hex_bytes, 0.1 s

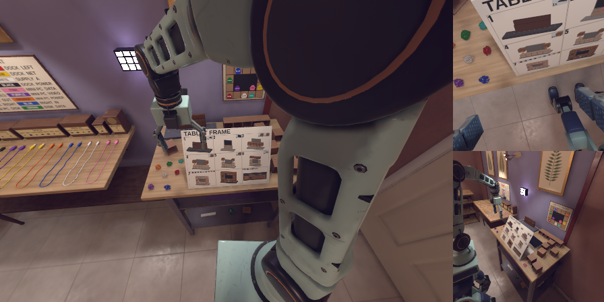R -151 392 371, -1 100 3, 100 1 10, 120. Base. Camera 711, 0 74 67, 100 0 0

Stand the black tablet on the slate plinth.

93A84E7C583385969E3D7800800800
